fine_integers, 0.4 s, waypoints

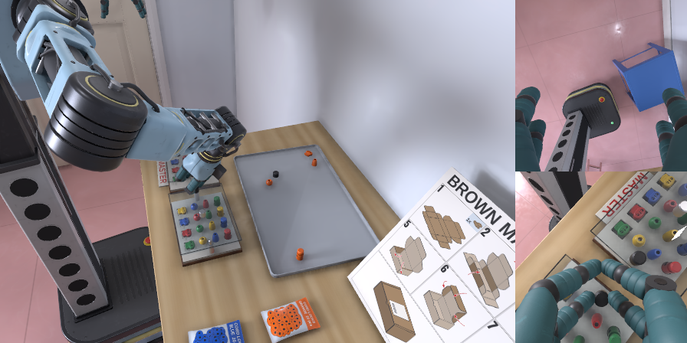R 250 -269 69, -26 43 -87, 85 52 0, 0, tips 19 -6 131, 19 7 131, -19 14 132, -19 -14 132. L 276 478 247, 0 0 -100, 93 -38 0, 112, tips 19 66 131, 19 -66 131, -19 -66 131, -19 66 131. Base. Camera 99 -921 660, 34 68 -65, 90 -45 1
25044,-26865,6924,-13062,-23203,-3477,0,1857,-600,13063,1857,710,13068,-1857,1406,13180,-1857,-1374,13163,27641,47810,24676,-26067,-17473,-4,11170,1855,6611,13104,1857,-6605,13105,-1857,-6606,13105,-1857,6614,13101,0,0,0

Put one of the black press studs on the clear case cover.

25039,-26894,6769,-13081,-23194,-3470,1231,1857,-1571,13062,1857,1582,13047,-1857,1608,13080,-1857,-1620,13061,27656,47834,24661,-26189,-17373,-78,11170,1855,6610,13104,1857,-6605,13106,-1857,-6606,13105,-1857,6614,13101,-19,-14,1
